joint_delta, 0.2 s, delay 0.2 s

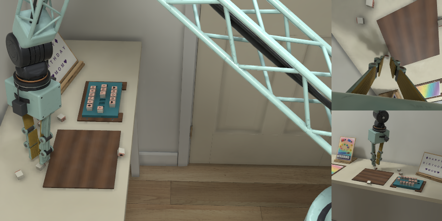R joints 32 57 94 20 31 -109, 771 -390 60, 8 15 -98, -87 50 0, 26. Torso joints 244. Base. Camera 406 424 1035, 1 -71 -70, -100 -2 1

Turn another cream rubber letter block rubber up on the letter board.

R501502499503500498500 B500500500
